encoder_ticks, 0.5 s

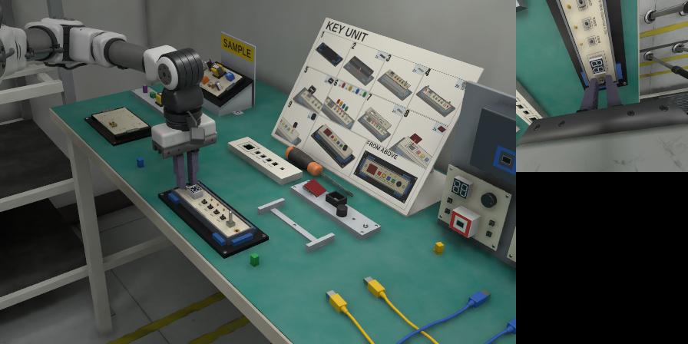R joints -54 78 95 135 103 95 9, 566 -88 40, 1 0 -100, -100 1 -1, 15. Torso joints 640. Base. Camera 101 -936 602, 52 70 -49, 81 -59 2
1438,2934,3134,3585,3220,3126,2149,15,640,0,0,2048

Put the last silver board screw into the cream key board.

1574,2949,3085,3474,3187,3133,2123,18,640,0,0,2048
